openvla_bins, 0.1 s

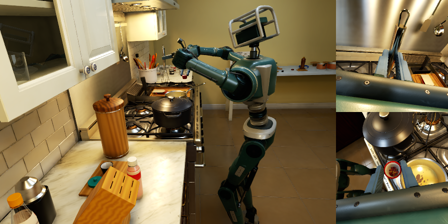R 117 -267 1578, -22 91 -36, -90 -6 42, 36. L -21 -354 1462, -90 8 42, 36 -39 85, 16. Base. Camera 1565, -6 -92 -38

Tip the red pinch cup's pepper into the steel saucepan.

123 128 131 114 156 118 73 128 128 128 128 128 128 20 128 128 128
